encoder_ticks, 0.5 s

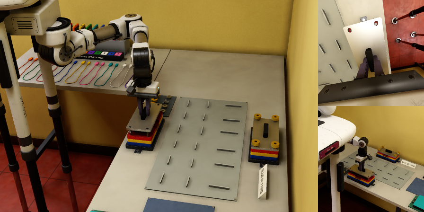R joints -55 89 88 135 89 92 16, 572 -73 97, 0 -1 -100, -99 11 0, 16. Torso joints 634. Base. Camera 827 -1415 929, -13 85 -51, 99 12 -4
1419,3063,3046,3587,3060,3092,2235,16,634,0,0,2048

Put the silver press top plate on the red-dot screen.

1419,3061,3052,3586,3065,3090,2235,0,634,0,0,2048
